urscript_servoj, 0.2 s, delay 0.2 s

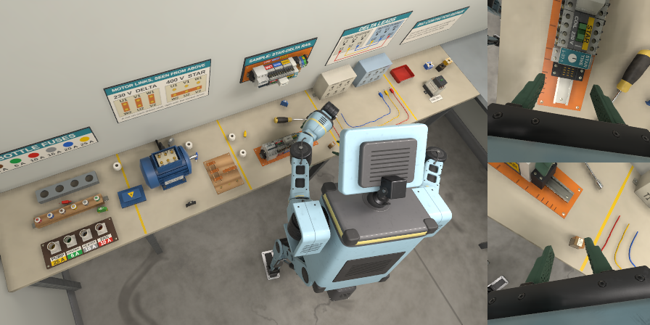R joints 91 47 -93 127 -145 69 23, 470 -134 101, 57 21 -79, 78 -45 44, 50. L joints 95 -11 -77 38 -119 100 153, 575 6 87, -5 25 -97, 96 28 2, 75. Torso joints 465. Base. Camera -168 680 1560, 37 -19 -91, -15 -98 14
servoj([1.5896, 0.8202, -1.6252, 2.2215, -2.5246, 1.1970, 0.4089]) # right
rq_move(139) # right
servoj([1.6501, -0.1857, -1.3425, 0.6620, -2.0739, 1.7518, 2.6695]) # left
rq_move(82) # left
set_torso([0.465])
set_base([0.000, 0.000, 0.0000])

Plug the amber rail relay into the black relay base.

servoj([1.5065, 0.8494, -1.5258, 2.1048, -2.3877, 1.1291, 0.7152]) # right
servoj([1.7047, 0.0692, -1.3141, 1.1021, -2.0723, 1.8363, 2.7514]) # left
set_torso([0.464])
